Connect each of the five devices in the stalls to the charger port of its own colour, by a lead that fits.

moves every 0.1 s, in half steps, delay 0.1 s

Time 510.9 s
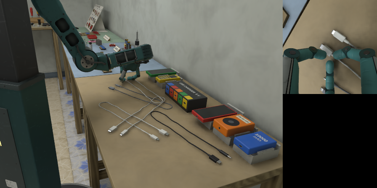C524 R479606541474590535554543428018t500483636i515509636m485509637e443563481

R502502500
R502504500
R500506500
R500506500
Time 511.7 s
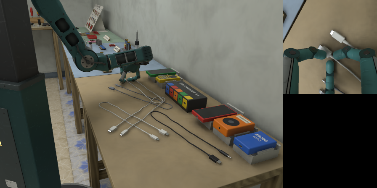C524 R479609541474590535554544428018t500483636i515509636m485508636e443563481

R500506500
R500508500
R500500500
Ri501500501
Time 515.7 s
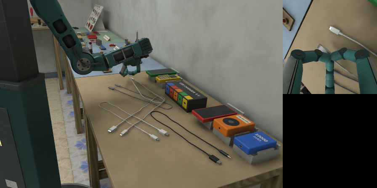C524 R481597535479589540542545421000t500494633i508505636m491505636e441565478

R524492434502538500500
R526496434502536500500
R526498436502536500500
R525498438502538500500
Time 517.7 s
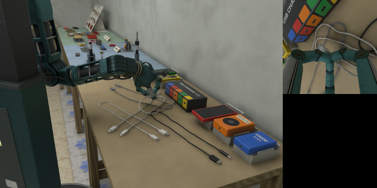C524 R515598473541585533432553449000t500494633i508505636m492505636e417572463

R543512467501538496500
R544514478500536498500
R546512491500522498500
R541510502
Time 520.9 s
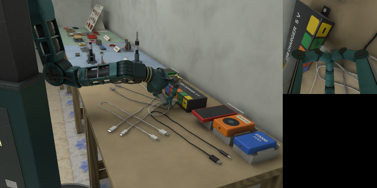C524 R530601467553582522424558470000t500494634i508505637m492505637e422571462

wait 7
R501500502501500496500
R503500503502500492500
R505500503
R507498504
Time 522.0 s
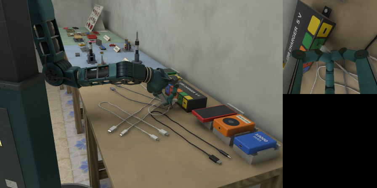C524 R531601468556580523426560470000t500494634i508505637m492505637e421571462

R507498504
R506500501
R506500501
R507500504
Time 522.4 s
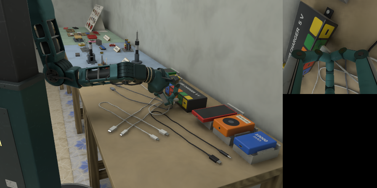C524 R532601468556580523426560470000t500494634i508505637m492505637e422571462

R507500504
hold
hold
R509500504
R513500505
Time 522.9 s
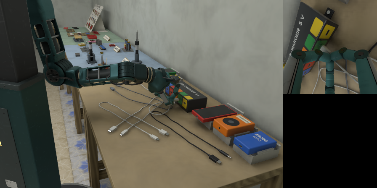C524 R532601468556580523426560470000t500494634i508505637m492505637e422571462

R515498506
R517500506
R519500507
R521498507
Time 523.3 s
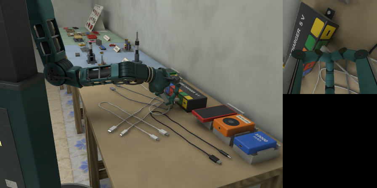C524 R533601469556580523426560470000t500494634i508505637m492505637e423571462

R524498510
R526498511
hold
R519498507
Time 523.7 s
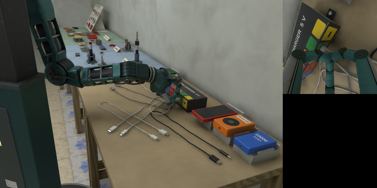C524 R534601469555580523426560470000t500495634i508505637m491505637e424571462

hold
hold
R509498504t500515487i475486474m524486474
R500498500t500505494i486492486m514492486
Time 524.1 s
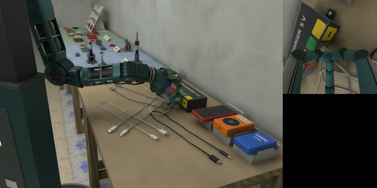C524 R534601469556580523426560470000t500495634i508505637m492505637e425571462

R498500500501500496500t500493501i501500497m499500497
R496500499503500495500t500488502i507504499m493504499
R494498499505500489500i508504500m492504500
R489494495506500485500i507504501
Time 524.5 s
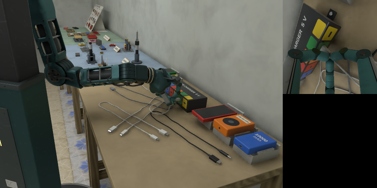C524 R533600469560576524429565472013t500485636i513507636m487507635e422571462

R481488493506500485500i503502501m497502501
R478480490506500485500
R470470489506500485500i499500500m501500500
R462462489505498487500
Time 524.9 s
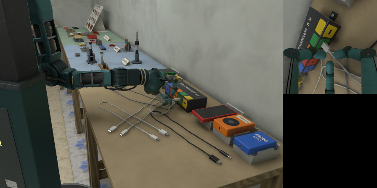C524 R530597467567569527436572474019t500482636i516509636m484509636e417572463

R460462503504484491500
R465468518504470493500
R469476536504464493500
R472482547506462493500
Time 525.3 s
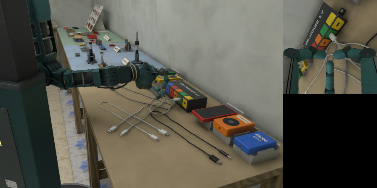C524 R521589471566562542447578467018t500482636i515509636m485509636e411572464

R472488555506462493500
R472492557506462493500
R474492557507462496500
R478494556507460496500
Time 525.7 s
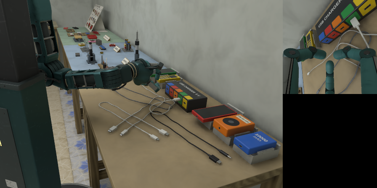C524 R514586484554557561462582457018t500482636i515509636m485509636e414572463

R478498558505460497500
R479498561500462500500
R479498561498462501500
R479500559496462501500
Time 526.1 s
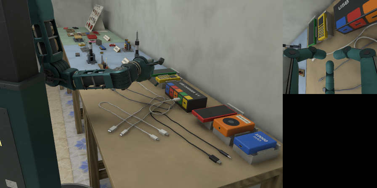C524 R509586497535556575477583449018t500482636i515509636m485509636e421571462

R479500559493462502500
R481502559491464504500
R482502557487464503500
R482504555483464502500
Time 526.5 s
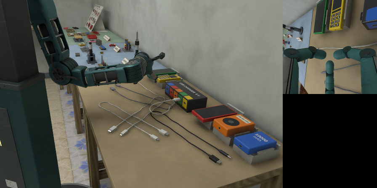C524 R504586510512562577491578438018t500482636i515509636m485509636e430569462

R482504555481466502500
R482504555481468502500
R482506555480468499500
R482508555478468497500
